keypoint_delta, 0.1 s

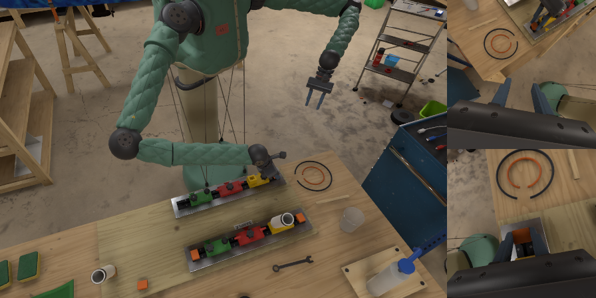R 229 1065 751, 49 85 17, 32 0 -95, 35. L 409 886 1012, -24 86 -44, -87 0 49, 42. Base. Camera 1124, -1 76 64, 100 1 0

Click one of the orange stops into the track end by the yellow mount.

R500499500503500490496500509 L500500500499500501499500501 B500500500
